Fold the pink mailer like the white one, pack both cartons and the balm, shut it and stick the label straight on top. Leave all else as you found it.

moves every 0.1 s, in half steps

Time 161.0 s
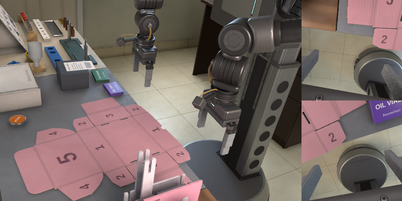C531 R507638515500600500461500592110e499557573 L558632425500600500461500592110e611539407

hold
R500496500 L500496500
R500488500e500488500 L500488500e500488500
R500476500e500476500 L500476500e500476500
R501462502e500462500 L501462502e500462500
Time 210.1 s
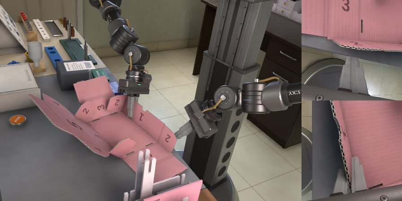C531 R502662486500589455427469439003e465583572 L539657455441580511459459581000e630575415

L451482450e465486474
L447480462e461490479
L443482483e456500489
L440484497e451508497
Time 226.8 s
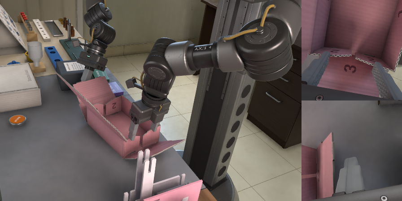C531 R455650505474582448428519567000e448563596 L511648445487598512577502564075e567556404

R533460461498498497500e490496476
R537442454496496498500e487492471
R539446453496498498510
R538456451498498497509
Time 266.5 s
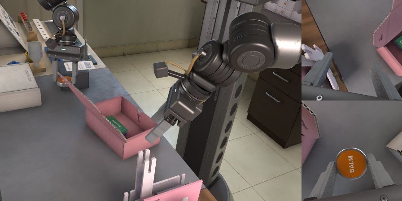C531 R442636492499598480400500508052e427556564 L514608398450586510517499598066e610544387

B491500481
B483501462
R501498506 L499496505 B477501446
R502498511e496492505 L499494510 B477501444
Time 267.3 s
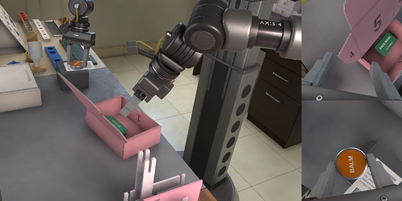C531 R446636524495598480403500525052e443555597 L500607419452586518535500594066e592544390

hold
R500500500
hold
L500496504
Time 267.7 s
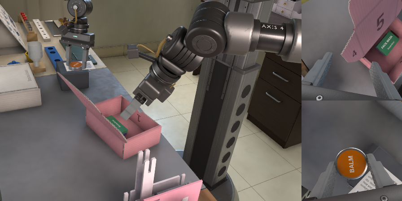C531 R446636522495598480403500525052e443555596 L501608418452586518534499594066e593544390

hold
hold
R499500498
hold
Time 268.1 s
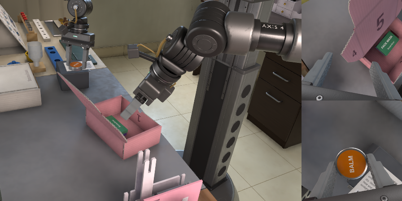C531 R446636522495598480403500525052e443555596 L501608418452586518534499594066e593544390

hold
R521500480496510500500
R549504446489524502500
R575506419483534503500
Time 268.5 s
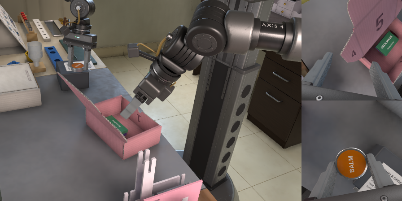C531 R449636519493597478405501531052e444557594 L501608418452586518534499594066e593544390

R584506411482538504500
R584504411483536503500
R585504413485530502500
R587504412488524503500
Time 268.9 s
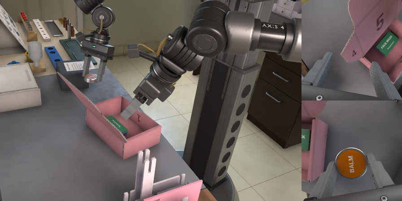C531 R463637504486595471414503550052e450569581 L501608418452586518534499594066e593544390

R587504412489522502500e547548396
R586504410491520501500e554542392
R586504410491520501500e564540393
R587504412490520504500e574538399
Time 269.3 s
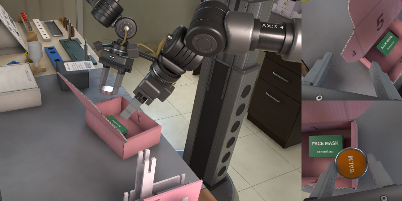C531 R482638485480592466423506563052e460578561 L501608418452586518534499594066e593544390

R586504415490520504500e580538409
R586508415494518501500e589536422
R585518417499514498500e584524423
R578538429506510494500e567504422
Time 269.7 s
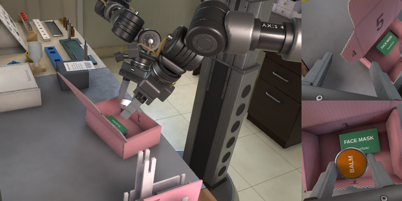C531 R498640468475590466431508572052e477584544 L501608418452586518534499594066e593544390

R564558440514506492500e550490418
R539580460523504488500e541484426
R514594477532504483500e540480431
R499586494527504483500e529484452
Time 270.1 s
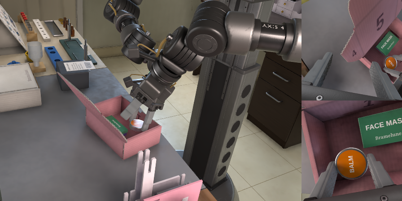C531 R507652459479595477434504575052e486582529 L501608418452586518534499594066e593544390

R496560500
R499532503
R499512503
hold
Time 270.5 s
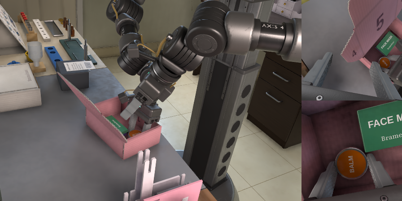C531 R507662459484598486435500576052e488581526 L501608418452586518534499594066e593544390

hold
hold
R500500500501500502512 L530494503
R500492500 L548494506
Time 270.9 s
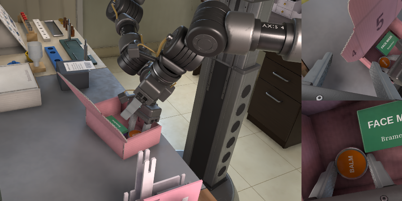C531 R507663459484598486435500576052e488581526 L502608418452586518534499594066e594544390

R502458503491498505500 L523522500498498501500
R505422504480496510500 L479554492
R502406508472496515500e469514549 L465552493
R498408513467494515500e462508549 L477526497
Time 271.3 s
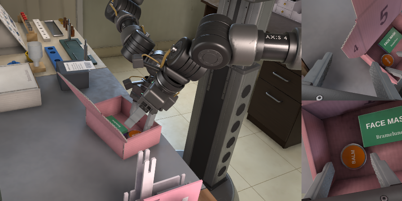C531 R508653459480596478434503575064e485583532 L503613417451586517533500594066e595548391

R480416529473484514500
R461420543485470509503
R440428551493462507500e437494566
R426434552495458503500e410464560
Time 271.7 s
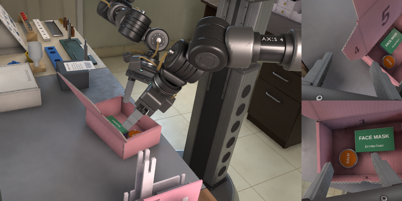C531 R502635466478589460422509562067e476583544 L502615417451586517533500594066e595548391

R417440548497456502500e374428554
R414444543498454501500e370412563
R414450539498454504500e390418581
R413452534497456502500e419436594
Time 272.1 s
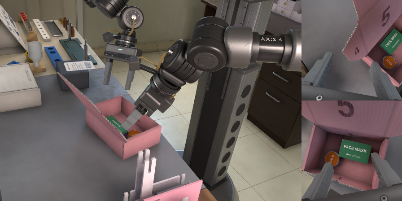C531 R485625475490588453407508537067e453569556 L501615417451586517533500594066e595548391

R412458528495456503500e444452595
R408462521495456503500
R403470515494456506500
R398474509495456508500
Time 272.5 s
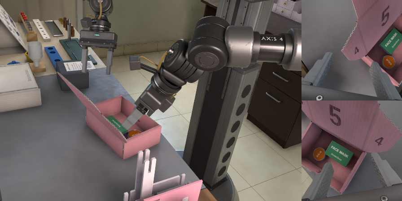C531 R468617479502586449401507508067e443560572 L502615417451586517533500594066e595548391

R395482501496458509500
R400486498497460511500
R432492497498474508500
R469496500499488505500
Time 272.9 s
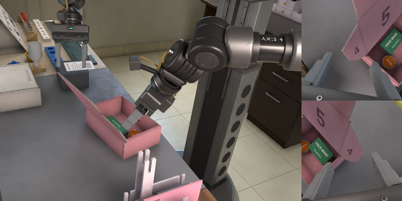C531 R450614479509585449401501483067e438552576 L502615417451586517533500594066e595548391

hold
L500498500
R502500499
hold
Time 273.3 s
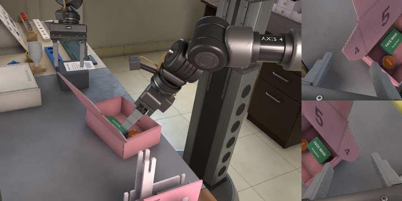C531 R449614479509585449402500482067e438552576 L502615417451586517533500594066e595548391

hold
hold
L500498500
hold
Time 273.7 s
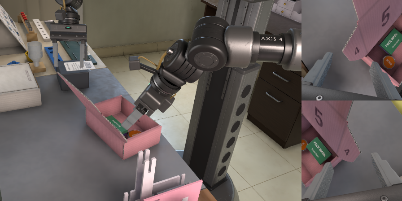C531 R449614479509586449402500482067e438552576 L502615417451586517533500594066e595548391

hold
hold
R503524486 L486524504
R504548472 L471548511
R506566464 L464564515
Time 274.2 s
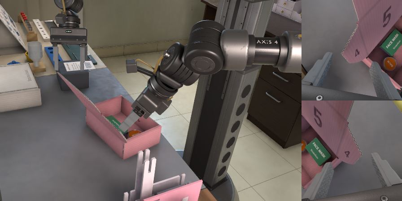C531 R450618477509586449402500482067e440555574 L499619418451586517533500594066e592550393

R504558465 L466558509
R504538479 L480538505
L493516504
hold
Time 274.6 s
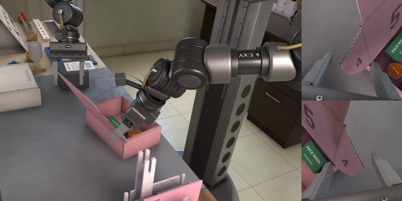C531 R450627472509586449402500482067e442559569 L494627419452586517533500594066e588555396

R503498501500500500465 L501498502500500500466
hold
hold
hold
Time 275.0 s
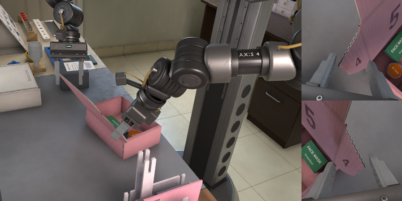C531 R451627472509586449402500482052e443559569 L495627420452586517533500594046e588555396

hold
hold
R502498503500500500492 L504498502500500500492
R516490514 L516490514
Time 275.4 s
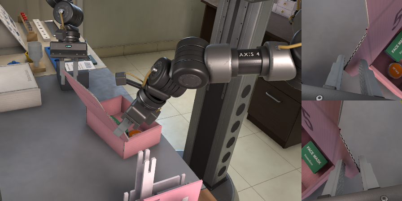C531 R451626472509586449402500482024e442559569 L495626420452586517533500594024e588555396

R533484524500500500490 L531484528500500500490
R547482535 L542482542
R551488537500500500492 L546488545500500500492
R549494534500500500486 L542494545500500500493e528502497
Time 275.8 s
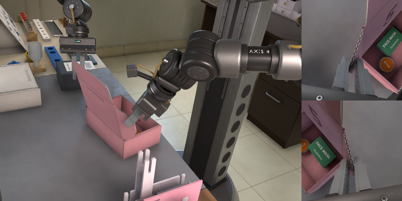C531 R458623478509585449402500482009e443559574 L502623426451586517534500594008e594555395

R541502529 L535502537
R525504518 L523504526
R513502506 L510502513500500500495
R504500500
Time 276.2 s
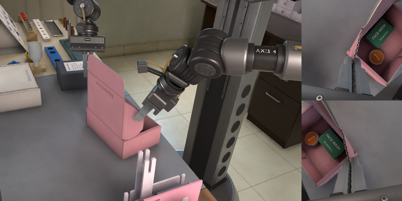C531 R464624482509585449402500482002e444561578 L506623431451586517533500594002e597556395

hold
hold
hold
R510504505492506510500 L508506509490494511500
R522508513482512520500e527530552 L516508518483488522500
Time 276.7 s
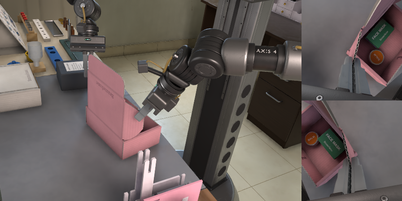C531 R464624482507585448401498483002e444561579 L506623431450585516533502594002e598556395

R532510518475520525500e544546572 L522512529480480529500
R534510517476526522500 L522512529483474527500
R531510512477532516500 L518512529488468526500
R527510507478534511500 L513512525493466523500
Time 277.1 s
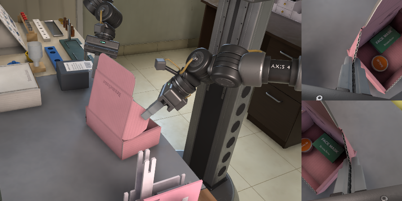C531 R469626485486576436402482501002e454571592 L511625436435576496515518597002e612566403

R524510504480536505500 L508512525496464521500
R524508502480538503500 L506510525500462519500
R524508502479540501500 L506510525503462520500
R523508500481538500500 L505510523503464520500e501572598
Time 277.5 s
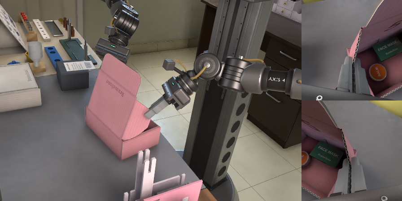C531 R473627486467567434406481528002e472584596 L512627440429567478488519597002e619581418

R521510499480538498500 L501510521504464518500e489566601
R518508496481538495500 L498510520506462517500e483560602
R517508494482538494500 L497510518508462516500e479552600
R517506494484538493500 L497508518508462516500
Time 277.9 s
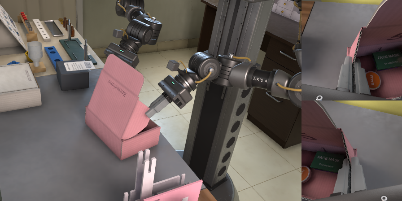C531 R477629486451560437416487553002e492595590 L512629443430560462462512592002e617592437

R517504494483538492500 L496506516508462514500
R516504492483538492500e591524461 L496506516509462515500e476534606
R515506491481538493500e606520463 L496508516508462516500e485530617
R515508493479536496500e614514472 L498510515505464520500e496524624
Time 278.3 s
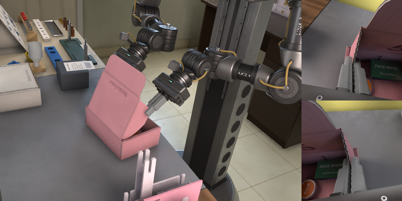C531 R479630484439556444431497573002e509600583 L511630446435556449440503580002e612599457

R516514500475528506500e590508490 L503516517497472525500e511514606
R519520507472518515500 L509522515487482532500e525506579
R516528511471508525500 L514530515478492532500
R515532512471502529500 L515532512473498533500
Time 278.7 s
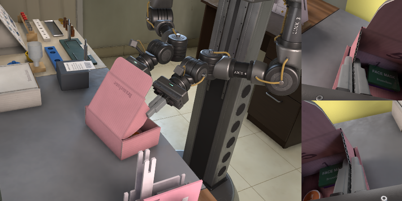C531 R483634485427540445442505581002e522601582 L513633449433541437430494571002e616601472

R511534514475498532500 L514534508469502530500
R510532513477496531500 L513532506470502528500
R507522507485496521500 L508522502481502519500
R503510505
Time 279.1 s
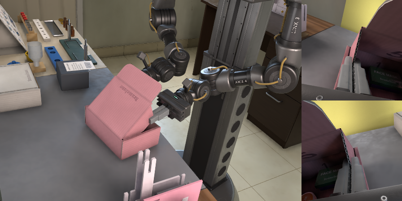C531 R484639486423518439439505579002e525601582 L515639451427518434432495573002e616601476

hold
L500500500500498500500
L500500500
hold
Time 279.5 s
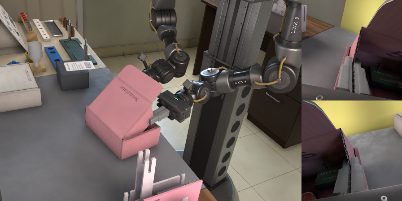C531 R484639487423516439439505579002e525601582 L515639451427516434433495574002e616601476

R501500502 L499500498500498500522
hold
hold
hold
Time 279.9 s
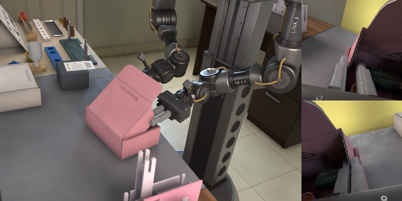C531 R484639487422516439439505579002e525601582 L515639451427516434432495573016e615601476

hold
hold
L517494513
L549488534
